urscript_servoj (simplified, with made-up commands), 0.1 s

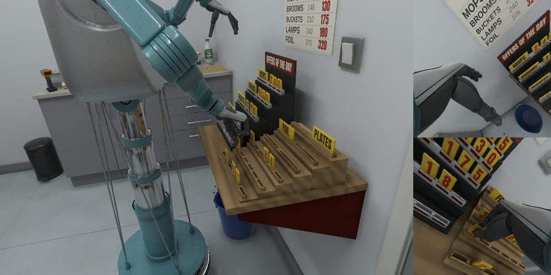R joints 41 44 -98 103 -8 -64 105, 373 -202 71, 9 -1 -100, 99 -10 9, 0, tips 15 38 125, 16 54 126, 6 43 74. L joints 48 46 -38 129 43 -101 53, 432 221 398, 0 0 -100, -100 0 0, 96, tips 15 12 123, 21 -106 124, 4 -106 125. Torso joints 542. Base. Camera 164 -1015 479, 11 90 -42, 98 -16 -9
right: servoj([0.7100, 0.7600, -1.7122, 1.7944, -0.1419, -1.1143, 1.8247])
right: rq_move(255)
right: set_thumb([0.015, 0.038, 0.125])
right: set_index([0.016, 0.054, 0.126])
right: set_middle([0.006, 0.043, 0.074])
left: servoj([0.8330, 0.8083, -0.6689, 2.2489, 0.7448, -1.7604, 0.9299])
left: rq_move(0)
left: set_thumb([0.015, 0.012, 0.123])
left: set_index([0.021, -0.106, 0.124])
left: set_middle([0.004, -0.106, 0.125])
set_torso([0.542])
set_base([0.000, 0.000, 0.0000])

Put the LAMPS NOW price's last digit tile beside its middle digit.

right: servoj([0.7304, 0.7888, -1.6982, 1.8659, -0.1113, -1.1522, 1.7921])
right: set_thumb([0.015, 0.047, 0.123])
right: set_index([0.017, 0.047, 0.124])
right: set_middle([0.007, 0.043, 0.071])
